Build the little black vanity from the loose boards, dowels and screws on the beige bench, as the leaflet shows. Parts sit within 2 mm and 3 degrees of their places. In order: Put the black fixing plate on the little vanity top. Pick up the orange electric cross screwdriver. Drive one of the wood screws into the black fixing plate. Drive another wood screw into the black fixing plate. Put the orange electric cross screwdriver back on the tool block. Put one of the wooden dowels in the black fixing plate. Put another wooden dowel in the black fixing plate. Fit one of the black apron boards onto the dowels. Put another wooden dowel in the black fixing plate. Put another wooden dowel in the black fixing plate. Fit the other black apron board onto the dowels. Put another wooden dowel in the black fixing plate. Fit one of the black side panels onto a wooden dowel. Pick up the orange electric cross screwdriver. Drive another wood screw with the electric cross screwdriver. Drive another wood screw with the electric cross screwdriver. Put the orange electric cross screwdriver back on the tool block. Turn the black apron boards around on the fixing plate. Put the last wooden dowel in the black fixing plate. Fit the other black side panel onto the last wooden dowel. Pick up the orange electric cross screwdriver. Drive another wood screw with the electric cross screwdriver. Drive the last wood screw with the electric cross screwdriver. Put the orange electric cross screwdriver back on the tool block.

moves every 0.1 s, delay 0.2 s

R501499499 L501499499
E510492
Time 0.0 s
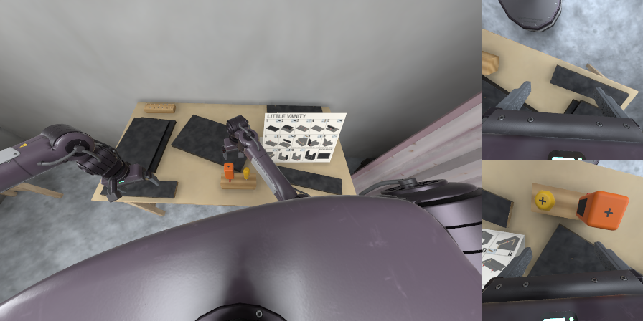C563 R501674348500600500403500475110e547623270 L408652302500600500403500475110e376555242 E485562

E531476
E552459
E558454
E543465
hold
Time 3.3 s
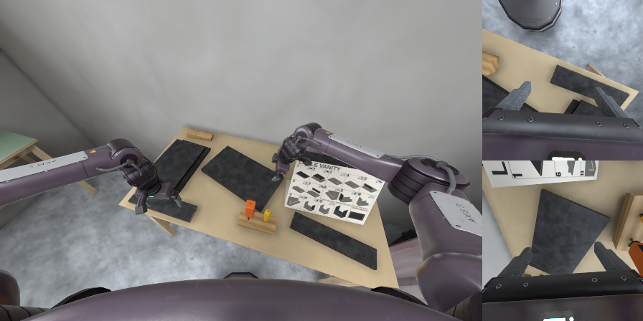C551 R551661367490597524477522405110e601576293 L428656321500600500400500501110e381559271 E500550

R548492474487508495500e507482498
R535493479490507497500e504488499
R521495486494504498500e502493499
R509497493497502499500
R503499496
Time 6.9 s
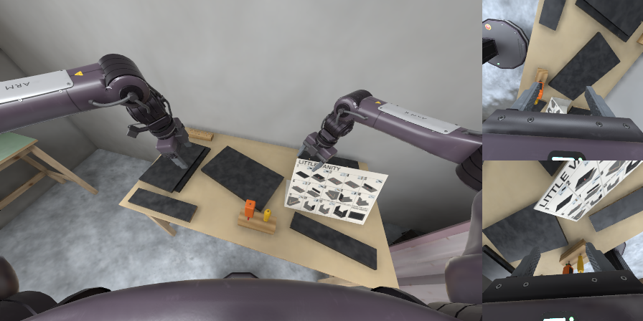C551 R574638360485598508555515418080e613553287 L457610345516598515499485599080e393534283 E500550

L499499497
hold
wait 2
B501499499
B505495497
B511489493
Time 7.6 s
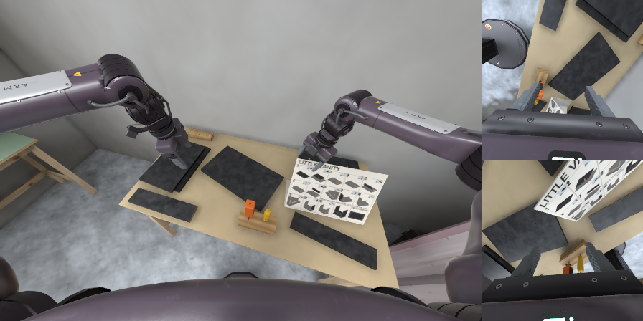C551 R574638360485598508555515418080e613553287 L456609345516598515498485599080e392534283 E500550

B518482490
L505500502500500500500 B523477486
L505500502 B528472483
B532467480
B535463479
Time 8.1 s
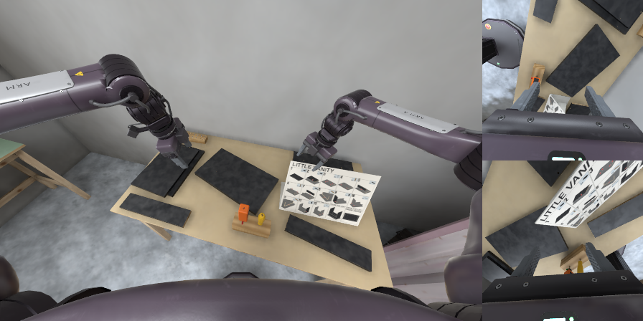C551 R575637361485599508555515418080e614553289 L457610346516598515498485599080e394534285 E500550

B538461477
B541459475
B542457474
B543455474
B543455473
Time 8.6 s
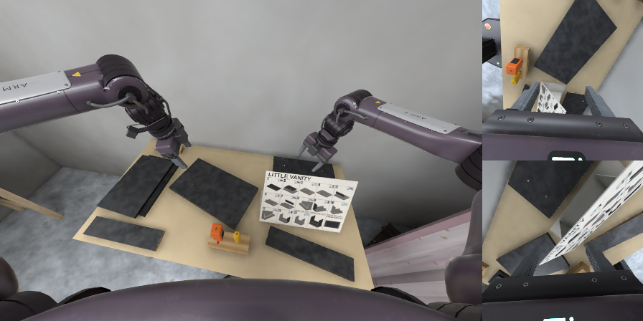C551 R575638360485599508555515418080e613553288 L456609345516598515498485599080e393534283 E500550

B543456473
B541457474
B539460476
B536463478
B533467480
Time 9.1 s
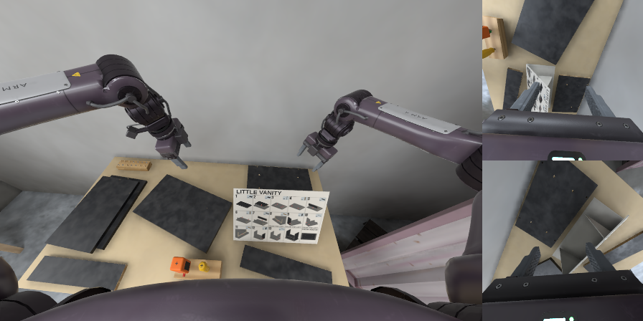C551 R574638360484598507555515418080e613553286 L456610344516598515498485599080e392534282 E500550

B528471483
B524476486
B519481489
B513487492
B507493495
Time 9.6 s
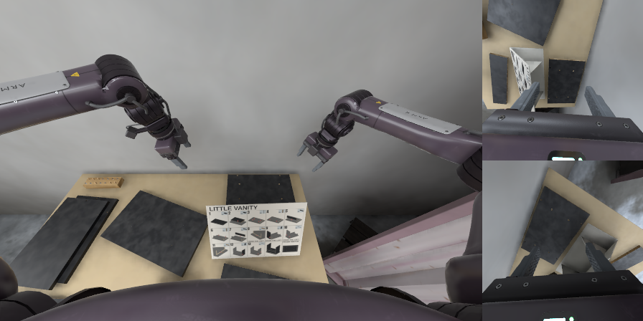C551 R574638359484598508555515418080e612553286 L456609344516598515498485599080e391534281 E500550

hold
hold
hold
hold
hold
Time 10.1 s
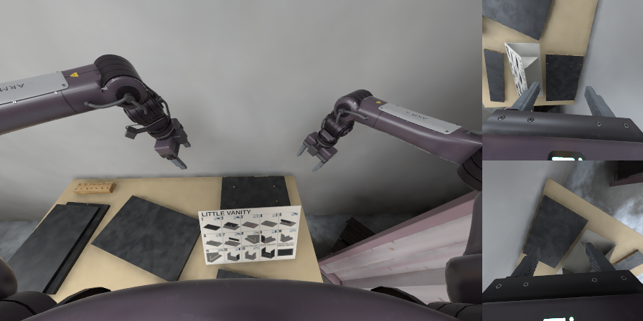C551 R574638360484598508555515418080e613553287 L456609344516598515498485599080e391534282 E500550

hold
hold
hold
hold
hold
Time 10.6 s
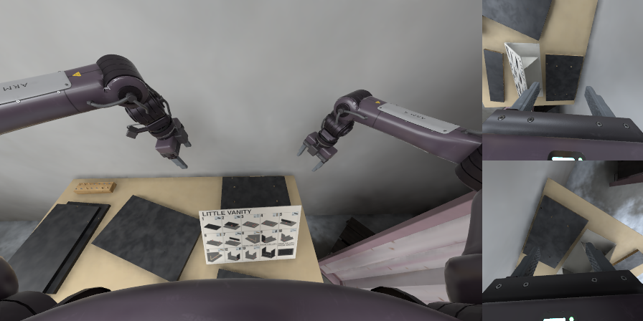C551 R574638360484599507555515418080e612553287 L456610345516598515498485599080e392534282 E500550

R499500498 L499500499
R500504499e496505504 L500504499e503504503
R500509499e496510504 L500509499e503509503
R500513499e497515503 L500513499e502514503
R500517499e497517503 L500517499e502518503
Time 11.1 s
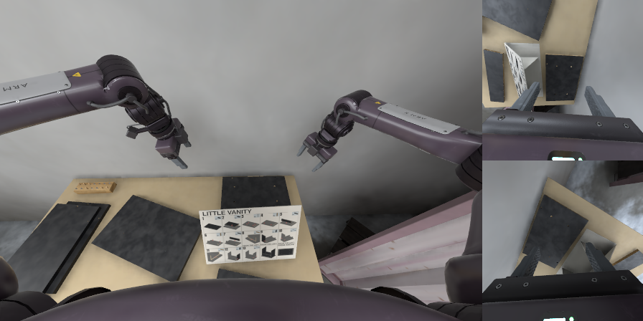C551 R575638360485599508555515418080e613553287 L456610345516598515498485599080e392534283 E500550

R500521498e497521503 L500522498e502521503
R499522498e496522503 L500523498e502521503
R499520498e496520503 L499520498e502520503
R500516499e496518503 L499517499e502518502
R500518499e497520503 L500519499e502519502
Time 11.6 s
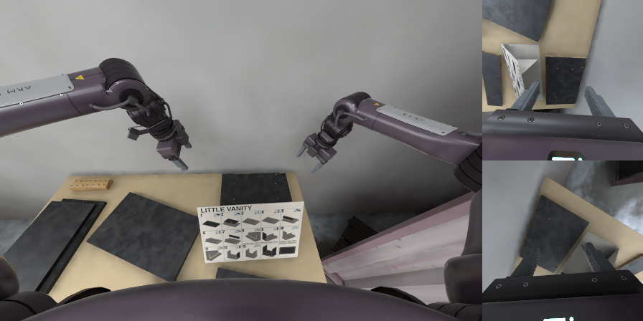C551 R574640360485599508555515418080e613554287 L456611345516598515498485599080e392535283 E500550

R500520499e497521503 L500520498e502521503
R500517499e497519503 L500517498e502519503
R499515499e497517503 L500515499e502517502
R499518498e497520503 L500518499e503519502
R500520498e497522503 L499521499e502521503
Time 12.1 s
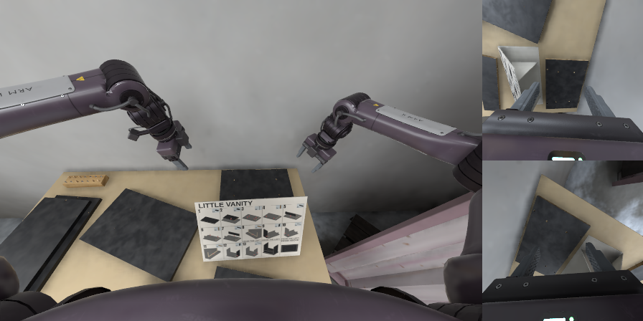C551 R575640360484598508555515418080e613554287 L456612345516598515498485599080e392535283 E500550

R500517499e497519503 L499517499e502519503
R500516499e497517503 L500516499e502517502
R500518498e497520503 L500518498e502519502
R500519498e497521503 L500519498e502520503
R500517499e497518503 L500516499e502518502
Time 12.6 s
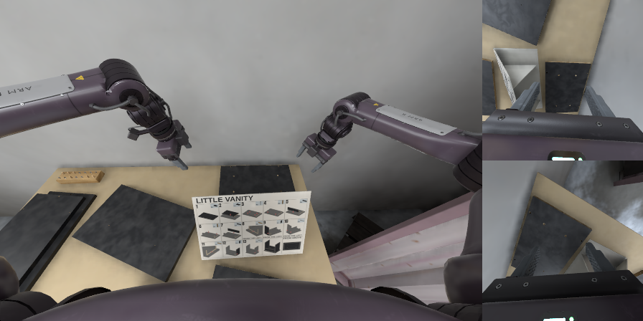C551 R574640360485599508555515418080e613554288 L456611345516598515498485599080e392535283 E500550

R499518499e497519503 L500518499e502519502
R499519498e497521503 L500520498e502521502
R500520498e497522503 L500521498e502521502
R500520499e497522503 L499520499e502521502
R500520499e497522503 L499520499e502521503
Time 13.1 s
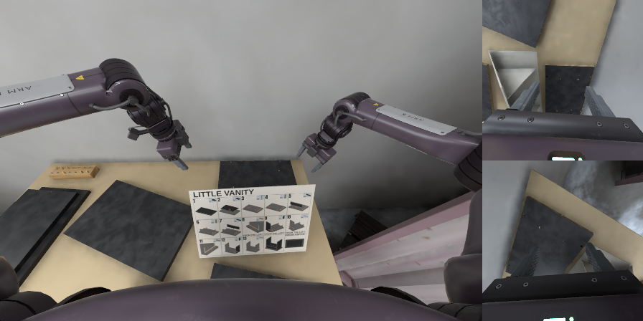C551 R574639360485599508555515418080e613554288 L456611345516598515498485599080e392535283 E500550

R500518499e497519503 L500518499e502519503
R500514499e497517503 L500514499e502517502
R499508499e498514502 L500509499e503514501
R499503498
R500500498
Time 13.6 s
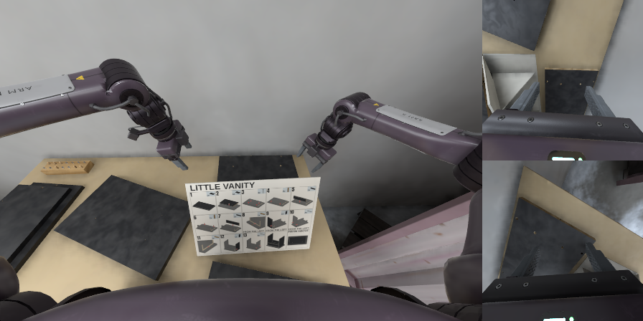C551 R575639360485599508555515418080e613554288 L456611345516598515498485599080e392535283 E500550

hold
hold
hold
R498502500501496500500 L502505501501505500500
R497505502502491501500 L506511504502510500500
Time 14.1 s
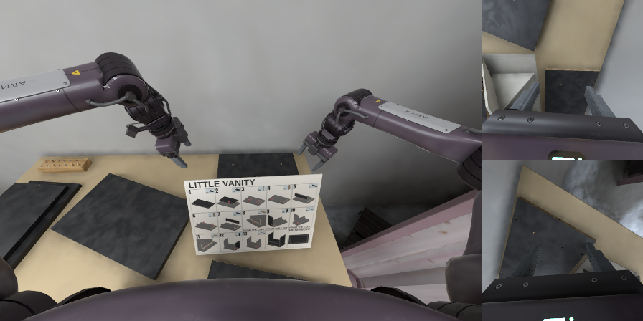C551 R575637360485598508555515418080e613553288 L456609345516598515498485599080e392533283 E500550

R496509504502484502500 L510518508503517500500
R495512505503478503500 L514523512504524500500
R493514506504474503500 L516527514505529500500
R492514506505472503500 L517529514505530500500
R492514506505472503500 L517529514505530500500e518508519
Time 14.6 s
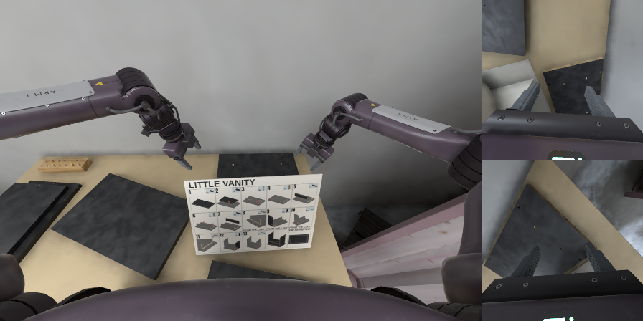C551 R572642363479598506575520437080e611554289 L462618350520597514529480594080e395536287 E500550

R493514506505472503500 L518529514506531499500e522507520
R493513505505473503500 L517529514506531500500
R494512505504476503500 L517529514506530500500
R496509504503482502500 L517529514506530500500
R497505501502488501500 L516529514505530500500
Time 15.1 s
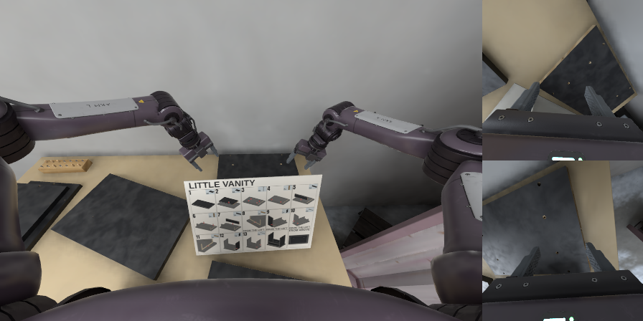C551 R568650366471596502595529485080e604556295 L472635358527596509576473559080e405541296 E500550

R498502499501494501500 L516527513505529500500
L514524511505527500500
R500499498 L510518508504520500500
L507511505503513499500
L503505501502506499500
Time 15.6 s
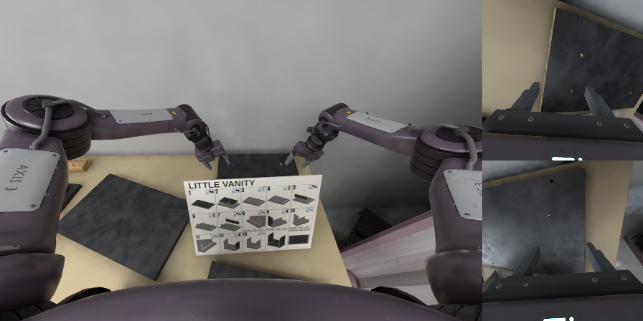C551 R567653367469595499595531501080e599557298 L480651365530595501595470509080e422547305 E500550

hold
L499500499500500500500
hold
hold
R499503498 L500503498
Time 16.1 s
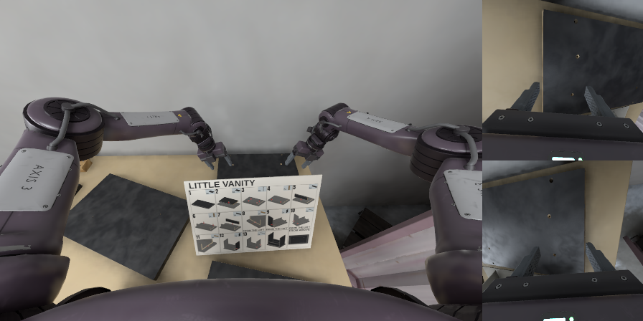C551 R567653368469595499595531501080e600557298 L482653367531595500595469501080e426550307 E500550

R499508498 L500507498
R499513497 L501513499
R500517496501500499500 L502517499
R500519497 L502518499
R499518497 L502517499
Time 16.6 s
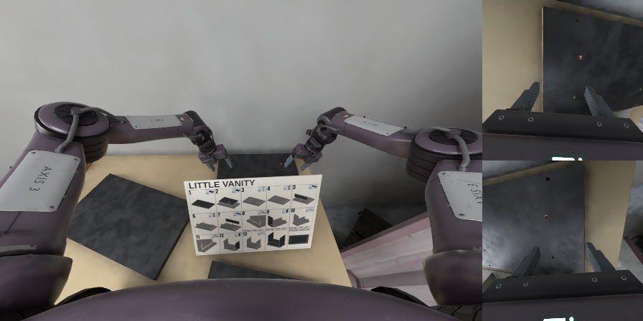C551 R567657367469595499595531501080e599559298 L482658367531595500595469501080e427552308 E500550

R498513498 L501514499
R497510498 L501510498
R497506498 L501506498
R498503498 L501503499
hold
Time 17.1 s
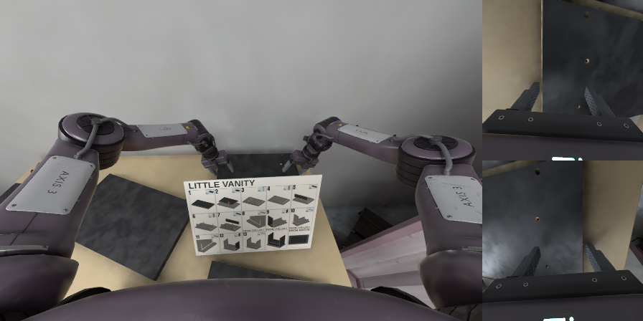C551 R566666367470595500595530501080e597564298 L484666366531595500595469501080e430558308 E500550

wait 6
R498498499 L500499499
R495498499 L503499499
R492499498 L506499498
R491499498 L507499498
R488499497500500501500 L510499498
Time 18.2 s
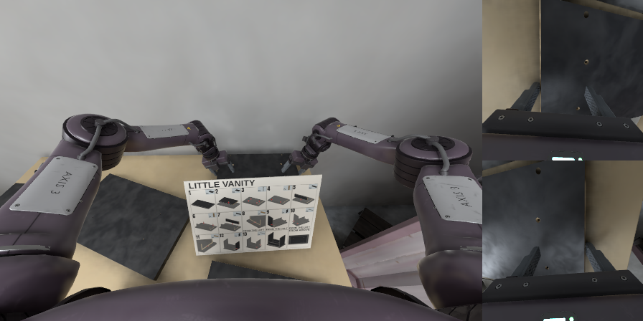C551 R566666367470595500595530501080e596565299 L484666367531595500595469501080e431559308 E500550

R486499497 L513499498
R485499497 L514499498
hold
R485498498 L513498498501501496500
hold
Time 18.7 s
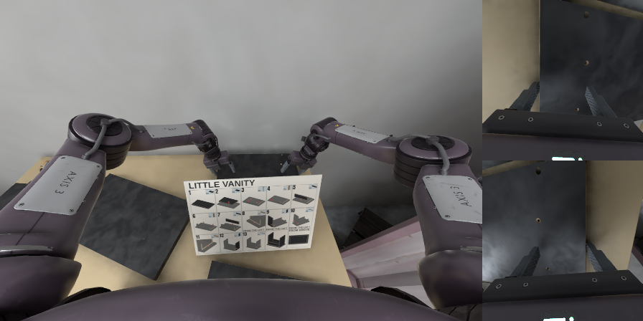C551 R565666367473596501596527500083e596564299 L485666367528596500596472502082e433559309 E500550

hold
R484496498 L515495498
R482492498 L516492498
R481485498 L518484498
R480475498500499505507 L518474497501501495507
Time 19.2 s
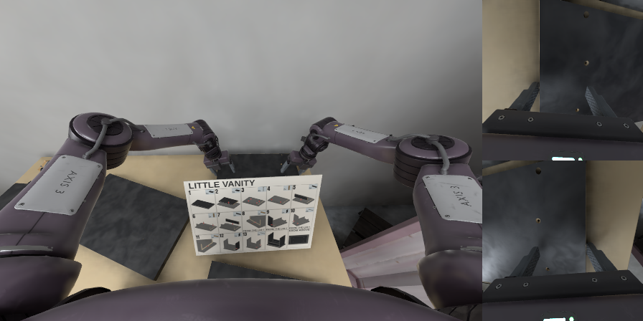C551 R565666366474596500596526500083e596564299 L485666367526596500596474502083e434558309 E500550

R479467498 L519465497
R479461499 L519460497
R479458500 L520458497500501493500
R479456500 L520457498
R479456499 L520456498
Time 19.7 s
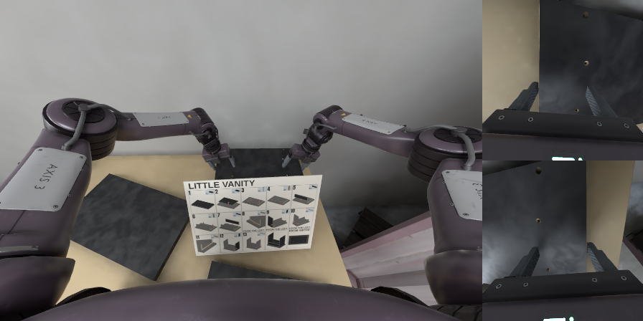C551 R565653366475597500597525499084e599558297 L485653366525597501597475502084e431551308 E500550

R479455499 L520454498
R479456500 L520456497
R479459500 L519459498
R479466500 L519465497
R480475499 L519473498
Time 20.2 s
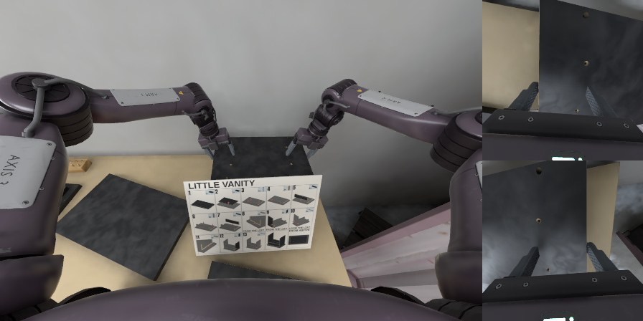C551 R565633366475597500597525499085e602548295 L485633367525597500597475502085e427539306 E500550

R480483499 L519482498
L519489498
hold
hold
R480492499 L519492497
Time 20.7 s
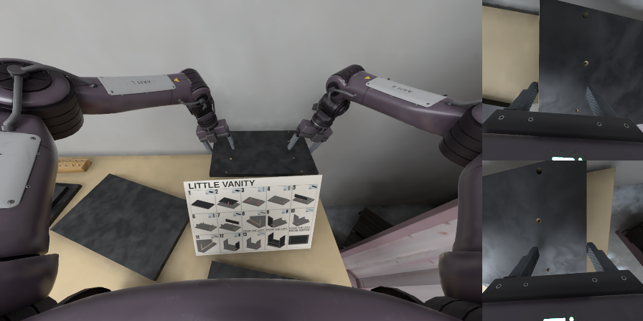C551 R565625366475597499597525499085e602544295 L485625367525597500597475502085e427534304 E500550

R480488499e496497503 L519487497e502499502
R480481499e496490503 L519480497e502491502
R479474499e496484504 L519474497e503486502
R479470498e495482504 L519470497e503484502
R479469499e495481504 L519468497e502483502
R480471499e495481504 L519469497e502483502
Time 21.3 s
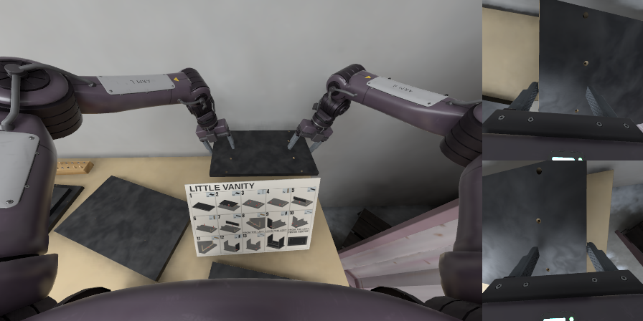C551 R565625366475597500597525499085e602544294 L485625367525597500597475502085e427534304 E500550

R480472499e495481504 L519471497e502483502
R480473499e495482504 L519473497e503484502
R480474499e495483504 L519474497e503486502
R479476499e495485504 L519476497e502488503
R479474499e495483504 L518473497e502485502
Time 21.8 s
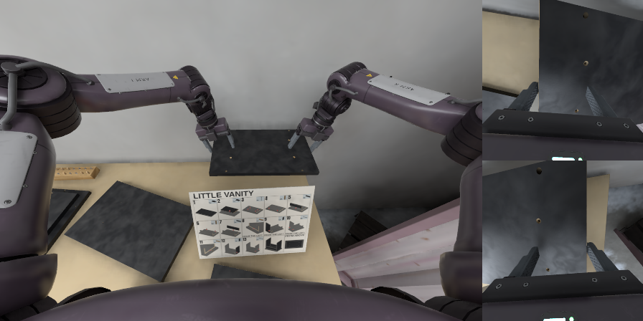C551 R565623366475597499597525499085e602543294 L485623367525597500597475502085e427533304 E500550

R479474499e495483504 L519474497e502485502
R480474499e495484504 L519474497e503486503
R480474499e495483504 L519474497e503486503
R480477499e495484504 L519476497e503486503
R480483499e495488504 L519482497e503491503
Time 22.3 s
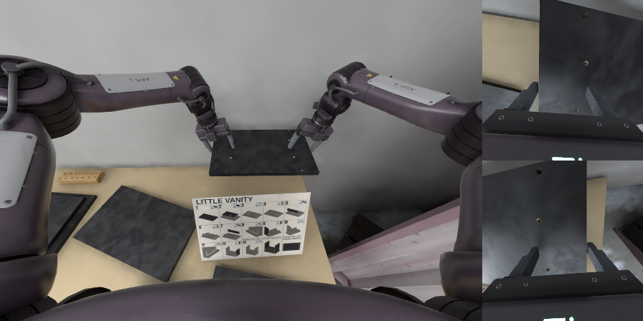C551 R565624366475597499597525499085e602543294 L485624367525597500597475502085e427533304 E500550

R479489499 Le503499503
hold
hold
hold
R480494498
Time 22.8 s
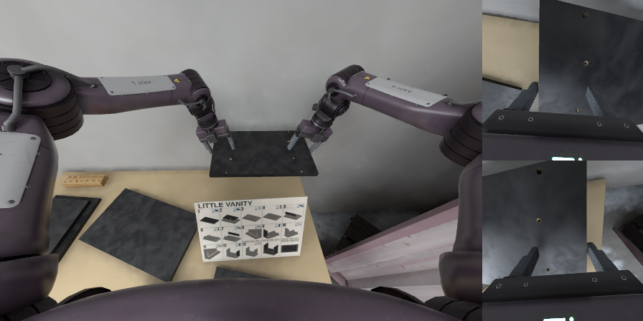C551 R565625366475597499597525499085e602544295 L485626367525597500597475502085e427534304 E500550

L519492496
B499505500
B498513500
B497524501
B495534502
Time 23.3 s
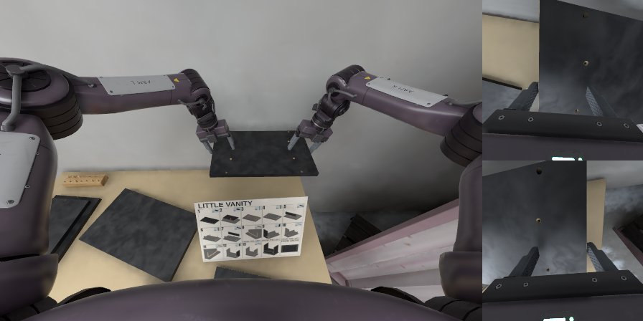C551 R565625366475597499597525499085e601544294 L485625366525597500597475502085e426534304 E500550

B494543502
B493550502
B492555502
B491558502
B491560502
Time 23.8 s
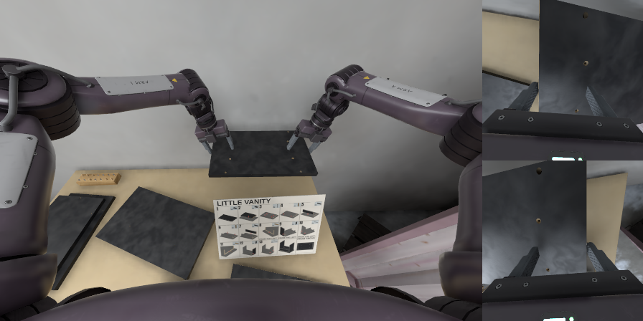C551 R564625366475597499597525499085e601544294 L484625366525597500597475502085e425534304 E500550

B491561502
B491560502
B491557502
B492552502
B494545501
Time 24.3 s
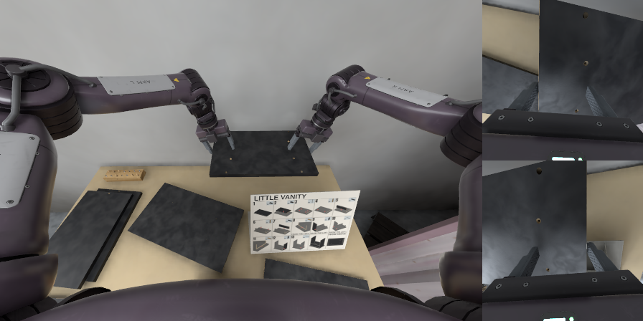C551 R565625366475597499597525499085e602544294 L485625366525597500597475502085e427534304 E500550

B495537501
B496529501
B497520501
B499509500
hold
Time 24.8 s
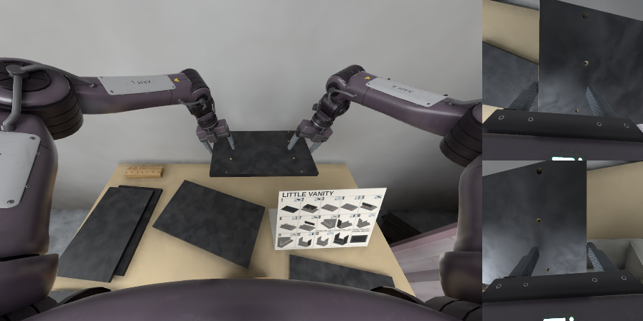C551 R566625366476597499597524499085e604544294 L486625367525597500597475502085e428534304 E500550

hold
hold
hold
hold
hold
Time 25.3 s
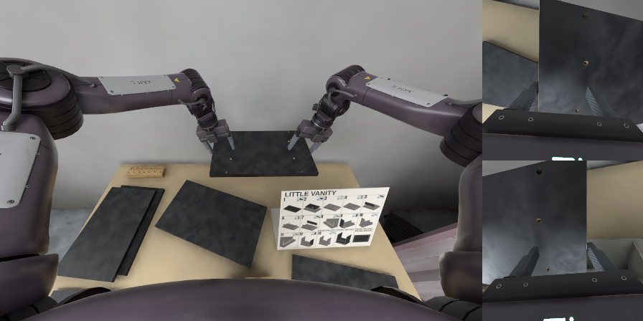C551 R565625366475597499597525499085e601544294 L485625366525597500597475502085e426534304 E500550

hold
hold
hold
hold
hold
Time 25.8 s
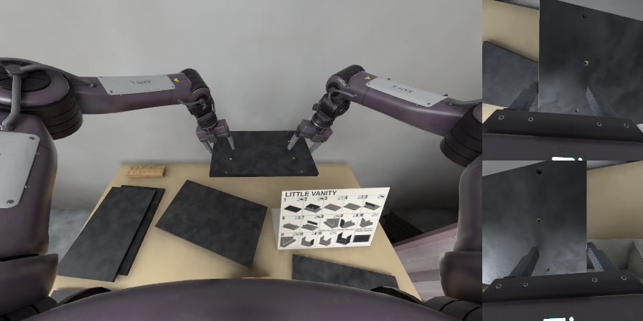C551 R565625366475597499597525499085e603544294 L485625367525597500597475502085e427534304 E500550

hold
R479493498
R476493497 L514493496501502493500
R471494494501499507500 L509493493
R462494488501500507500 L499493491501503493500
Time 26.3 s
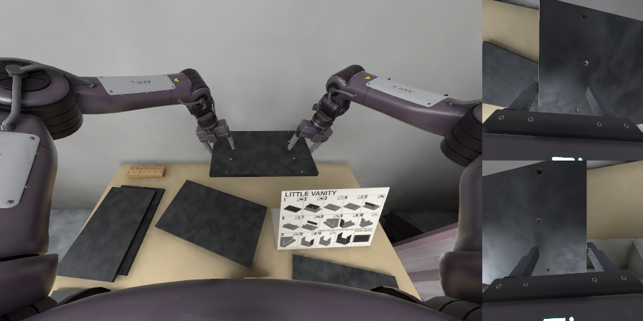C551 R565625366475597499597525499085e602544294 L485625366525597500597475502085e427534304 E500550

R454493485 L489492487
R448492481501500506500 L481492484501503493500
R446492479501501506500 L477493484501504493500
R446491479501501506500 L476493484500504494500
R448492478501502506500 L476493485500504494500
